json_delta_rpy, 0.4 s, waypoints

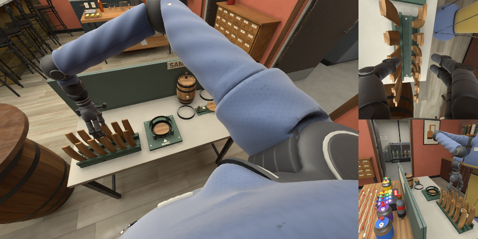R 696 130 276, -18 3 -98, -96 19 18, 75, tips 0 -56 176, 15 40 178, -15 42 178. Base. Camera 125 -39 890, 54 -31 -79, -50 -87 0

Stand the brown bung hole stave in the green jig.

{"arm": {"position": {"x": 0.2, "y": 12.1, "z": -6.8}, "rotation": {"roll": 0.3, "pitch": -0.3, "yaw": 0.0}, "grip": 0.31, "thumb": {"thumb_x": 0.0, "thumb_y": 18.3, "thumb_z": 0.1}, "index": {"index_x": 0.0, "index_y": -12.0, "index_z": 0.0}, "middle": {"middle_x": 0.0, "middle_y": -12.0, "middle_z": 0.0}}, "base": {"forward": -0.3, "left": 0.3, "turn_left": 0.0}}
